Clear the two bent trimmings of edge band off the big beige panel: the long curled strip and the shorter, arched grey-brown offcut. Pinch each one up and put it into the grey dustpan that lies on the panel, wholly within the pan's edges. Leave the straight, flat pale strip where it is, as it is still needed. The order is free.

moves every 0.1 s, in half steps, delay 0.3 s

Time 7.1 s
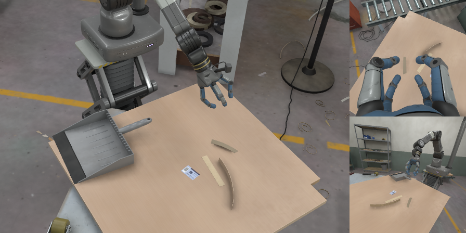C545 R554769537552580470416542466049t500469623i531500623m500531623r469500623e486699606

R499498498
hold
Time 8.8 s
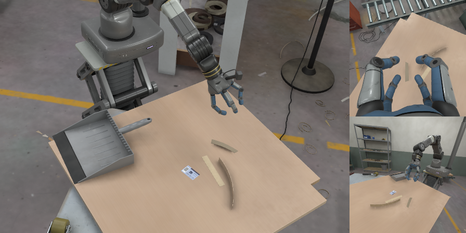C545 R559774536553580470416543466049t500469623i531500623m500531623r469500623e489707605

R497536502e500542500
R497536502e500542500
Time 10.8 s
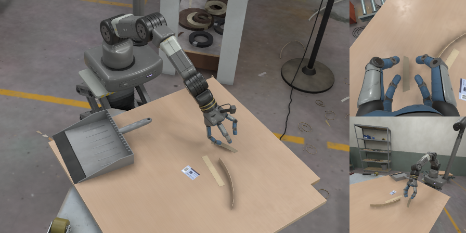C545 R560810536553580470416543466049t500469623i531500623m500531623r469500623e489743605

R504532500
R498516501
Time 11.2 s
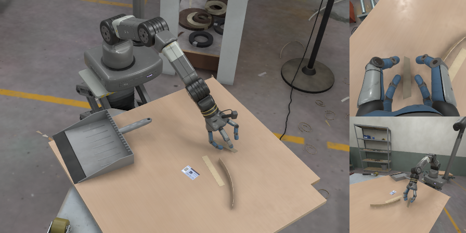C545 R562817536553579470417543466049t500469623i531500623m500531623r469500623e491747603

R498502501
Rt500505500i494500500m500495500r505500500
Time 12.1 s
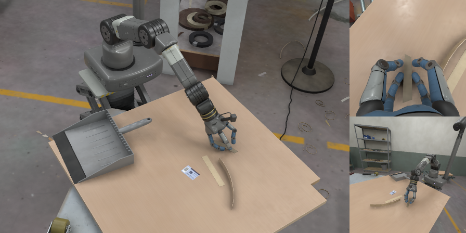C545 R561820536554579470417543465029t500479623i521500623m500521623r480500623e492748603

Rt500503499i495500498m500487495
Ri499500500
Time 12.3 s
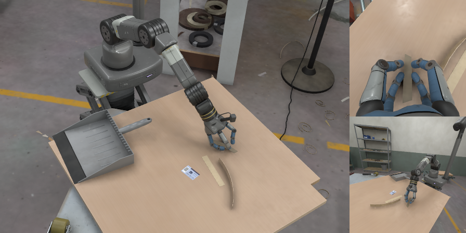C545 R561820536554579470417543465024t500482621i516500620m500519621r481500621e491748603

R497504502t500500501i500500501
R498498501
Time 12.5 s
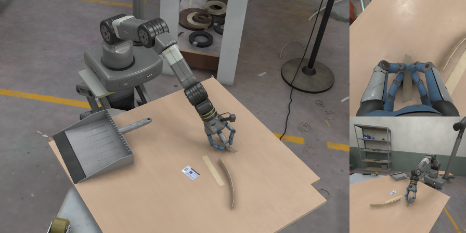C545 R561820536554579470417543465017t500488618i508500617m500519621r482500621e491748603

R497488502
R495470503
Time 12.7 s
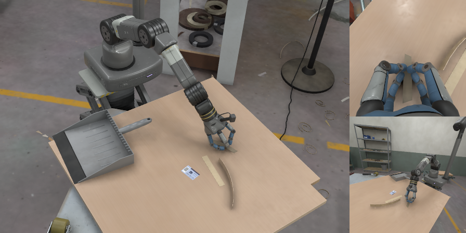C545 R561820536554579470417543465016t500489618i507500616m500518621r482500621e491748603

R493454504m500487494
R488448507
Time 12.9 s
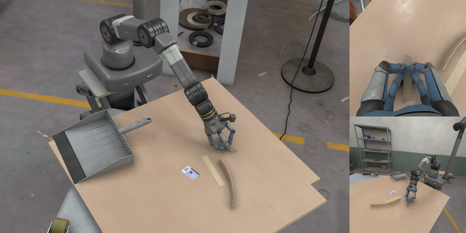C545 R561820536553579470417543465016t500488619i507500617m500518622r482500621e491748603

R485450506
R489466504
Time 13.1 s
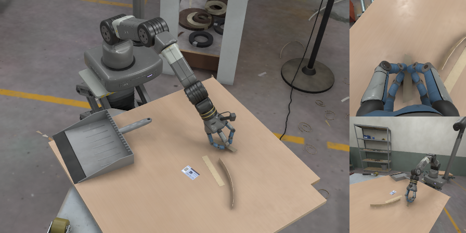C545 R561818536553579470417543465017t500488619i507500617m500518622r482500621e491747603

hold
hold
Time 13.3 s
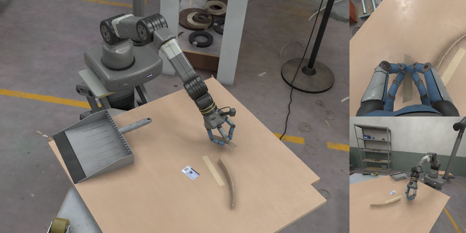C545 R560812537554579470417543465017t500488619i507500617m500518622r482500621e490743605

hold
hold
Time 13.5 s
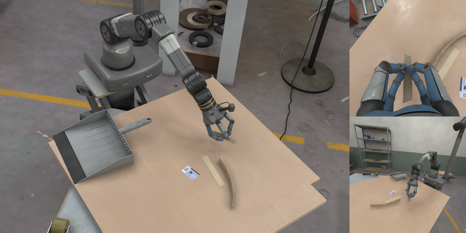C545 R559809537554579470417543465017t500488619i507500617m500518622r482500621e489741606

hold
hold
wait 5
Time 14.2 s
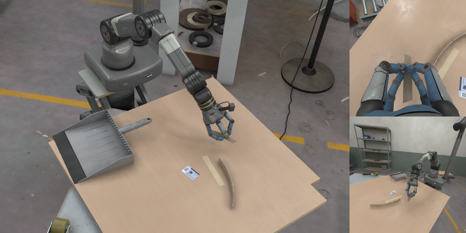C545 R559809537554579470417543465017t500488619i507500617m500518622r482500621e489741606

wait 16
R471486498500502500500
R443474493
R418468488500504500500
R404470485500504500500
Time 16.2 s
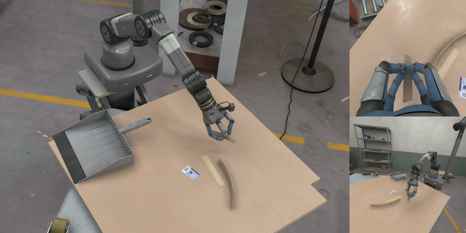C545 R557808537553579470417543466017t500488619i507500617m500518622r482500621e487740606

R395474485500504500500
R393480484500506500500
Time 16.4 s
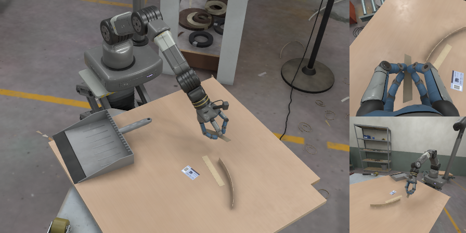C545 R549805536553579469416543467017t500488619i507500617m500518622r482500621e483735607

R393482484500506500500
R395484483501506502500
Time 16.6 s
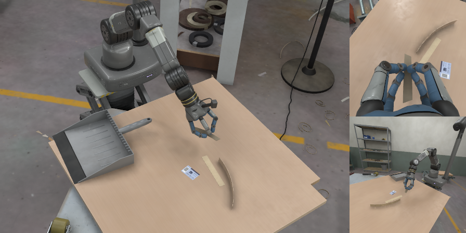C545 R538802534553579469416543468017t500488619i507500617m500518622r482500621e477731608

R395486485501508502500
R393490484500508500500
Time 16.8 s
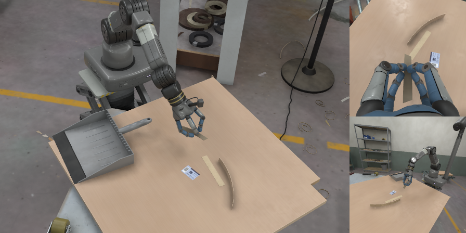C545 R529801533552579467415544470017t500488619i507500617m500518622r482500621e474729608

R391492485500508500500
R393492484500506500500
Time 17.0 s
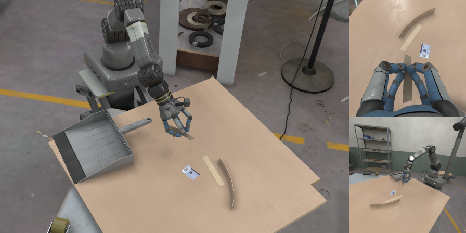C545 R518799531551579467414543472017t500488619i507500617m500518622r482500621e469727609

R394496486500506500500
R393498484501508502500
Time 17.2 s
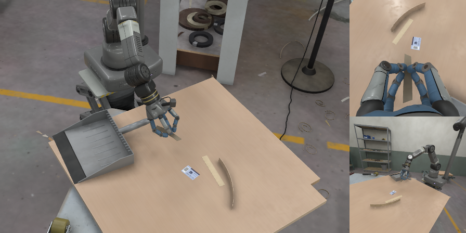C545 R504798529550579465414544475017t500488619i507500617m500518622r482500621e462725610

R393500484501508502500
R393502484500506500500
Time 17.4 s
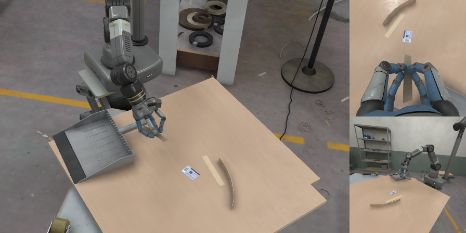C545 R492798527550579464413544476017t500488619i507500617m500518622r482500621e458724610

R395504483498506501500
R395508485
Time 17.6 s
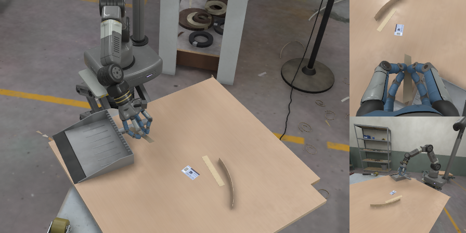C545 R484798526548579463412543479017t500488619i507500617m500518622r482500621e456724610

R404512487500504500500
R414518489500504500500
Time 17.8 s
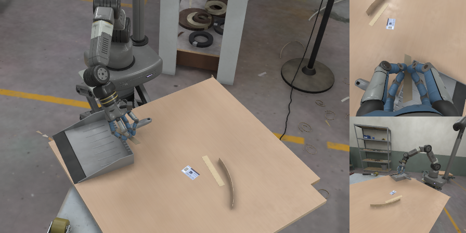C545 R472798524548579462412544481017t500488619i507500617m500518622r482500621e451725609

R428520490
R445520492
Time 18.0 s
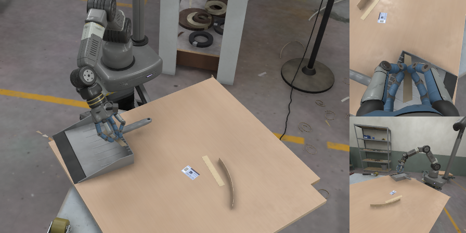C545 R461800522547579461412543482017t500488619i507500617m500518622r482500621e447727607

R469512497
hold
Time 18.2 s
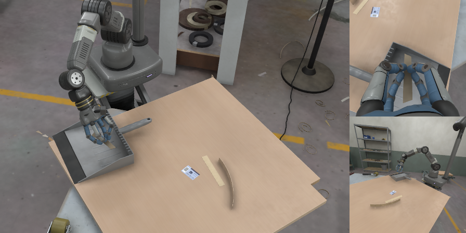C545 R451802520547579460412544483017t500488619i507500617m500518622r482500621e441731604

hold
hold
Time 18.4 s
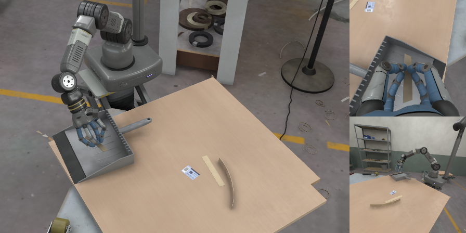C545 R447804520547579460412544483017t500488619i507500617m500518622r482500621e439733603

hold
hold
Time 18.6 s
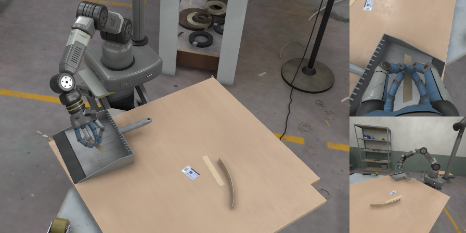C545 R447804520547579460412543483017t500488619i507500617m500518622r482500621e439733603

R504498503
hold
hold
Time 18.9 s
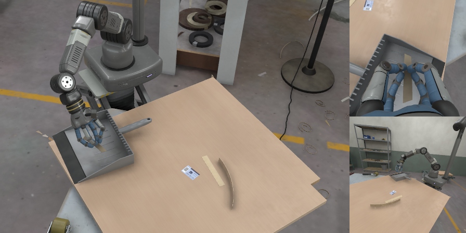C545 R447804520546579460412543483017t500488619i507500617m500518622r482500621e439732603

hold
hold
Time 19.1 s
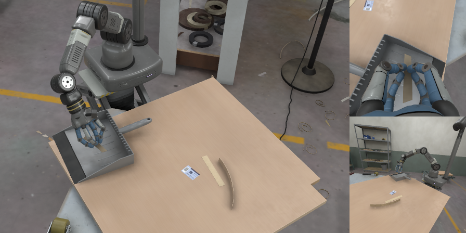C545 R448804520546579460412543483017t500488619i507500617m500518622r482500621e439732603

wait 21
R498520505
R500544509
R500552509
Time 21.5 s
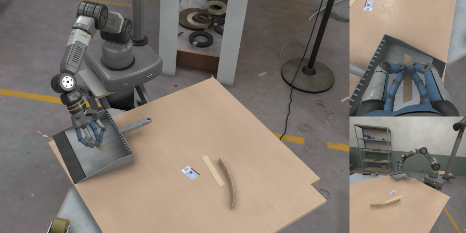C545 R448804520546579460412543483017t500488619i507500617m500518622r482500621e439732603

R500546504
R499536503
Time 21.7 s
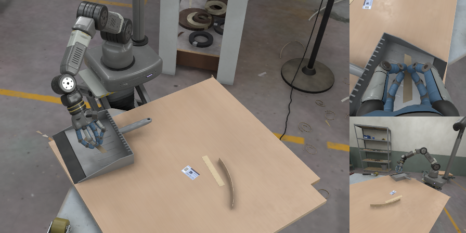C545 R448809521546579460412543483017t500488619i507500617m500518622r482500621e439733602

R499526503
R499512503
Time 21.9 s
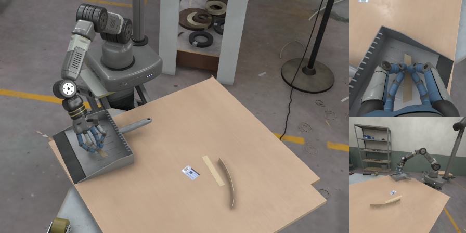C545 R448813521546579460412543483017t500488619i507500617m500518622r482500621e438734602

hold
hold
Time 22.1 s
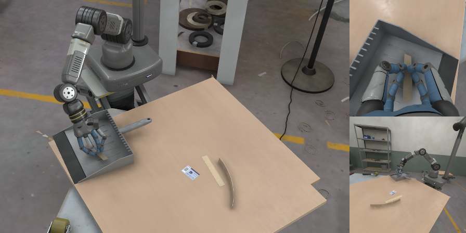C545 R448817521547579460412543483017t500488619i507500617m500518622r482500621e438736600

R500498500
hold
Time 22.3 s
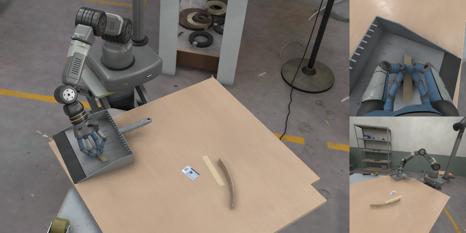C545 R448818521546579460412543483017t500488619i507500617m500518622r482500621e438737600

hold
hold
R499494503m500488494
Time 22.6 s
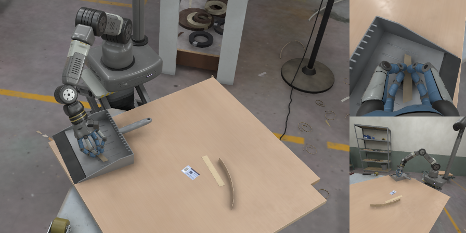C545 R448818521546579460412543483017t500488619i507500617m500518622r482500621e438737600

R499492503t500495501i506500502m500493497r507500497
R498490501t500488503i515500505m500503500r496500500
R498490501t500484504i520500506m500510502r490500502
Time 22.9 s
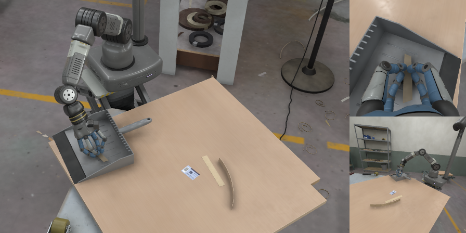C545 R448818521546579460412543483017t500488619i507500617m500518622r482500621e438737600

Ri517500505m500510502r490500502
Rm500509501r491500501
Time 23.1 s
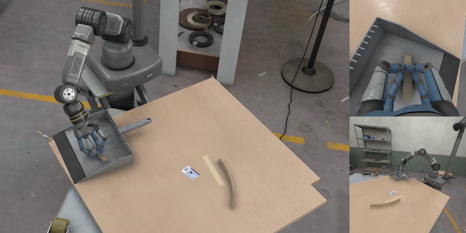C545 R448818521546579460412543483019t500486620i509500618m500519622r481500621e438736600

Rm500504500r496500500
Rt500499500i502500500m500501500r499500500
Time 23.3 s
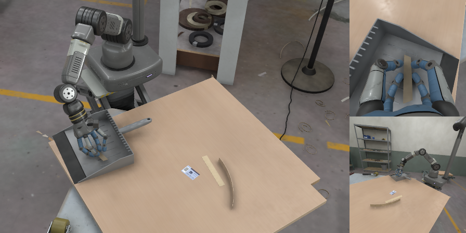C545 R448817521546579460412543483038t500474623i524500623m500525623r475500623e438736600

R501496502
R501486502
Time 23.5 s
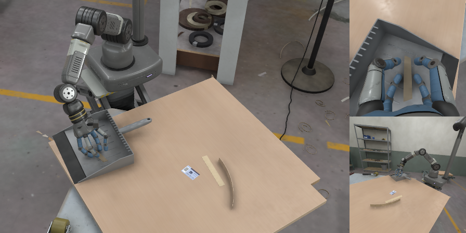C545 R448817521546579460412543483043t500472623i527500623m500529623r471500623e438736600

R499474503
R499458503
R504446503500498500500
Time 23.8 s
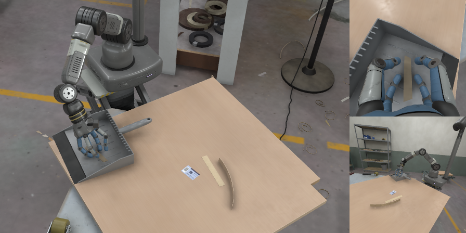C545 R448817521546579460412543483044t500472623i528500623m500529623r471500623e438736600

R531444499496494505500
R563448497491490509500
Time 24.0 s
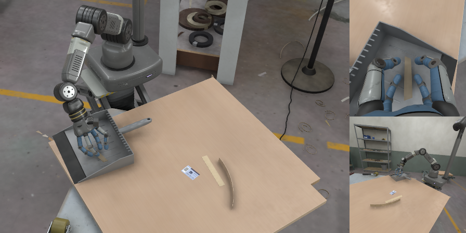C545 R448814521546579460412543483044t500472623i528500623m500529623r471500623e438735601

R589456496487486514500
R601464496483484519500
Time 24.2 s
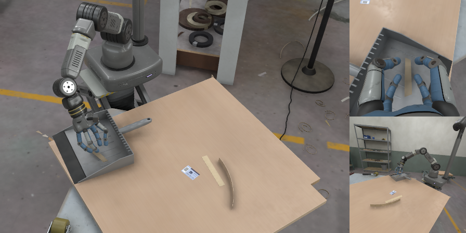C545 R449807521546579460411543482044t500472623i528500623m500529623r471500623e440731604

R606474494480482522500
R605480494480480522500
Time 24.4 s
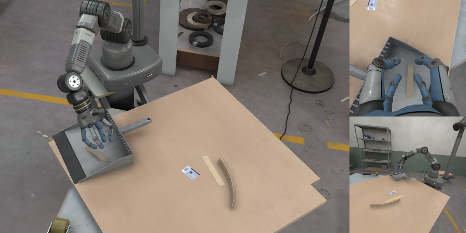C545 R457802521545580459411538477044t500472623i528500623m500529623r471500623e445728606

R601486496479478523500
R598488496478478522500
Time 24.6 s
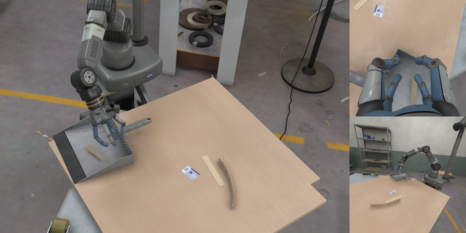C545 R468799520541580457410529469044t500472623i528500623m500529623r471500623e451726608

R594492496478478522500
R591496495480478522500
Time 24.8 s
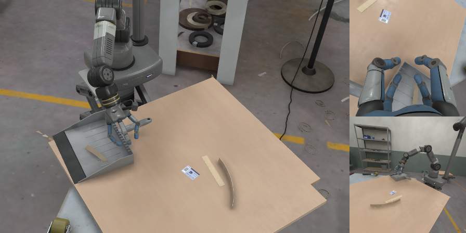C545 R476798519538580455410521462044t500472623i528500623m500529623r471500623e454726608

R591498495479478523500
R591498495478478522500
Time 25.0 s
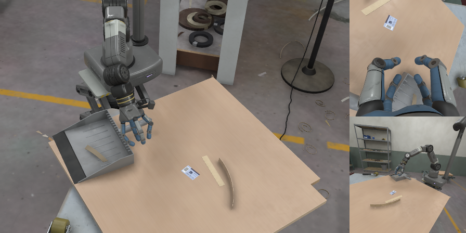C545 R487797518535580451412510453044t500472623i528500623m500529623r471500623e459725609

R592500497478478522500
R594504496479480523500
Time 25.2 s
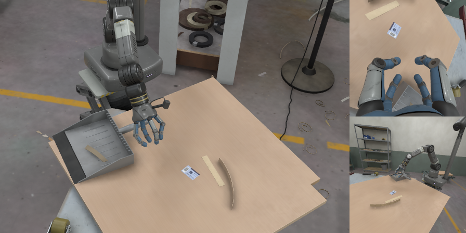C545 R499797517532579447417496444044t500472623i529500623m500529623r471500623e466726609

R598508496479480523500
R601510496480478522500
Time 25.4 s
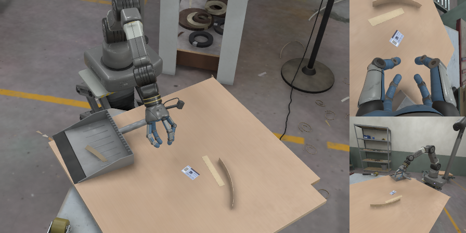C545 R509797517530577443423485438044t500472623i529500623m500529623r471500623e471728609

R603516495479480521500
R602522494481482520500
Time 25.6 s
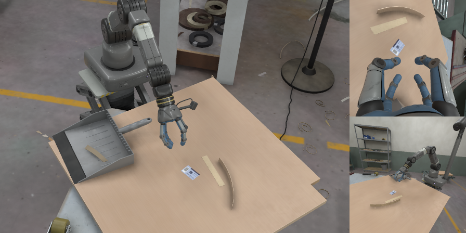C545 R517797516528575441428476435044t500472623i528500623m500529623r471500623e474730608

R595526493484484516500
R584530494488488511500
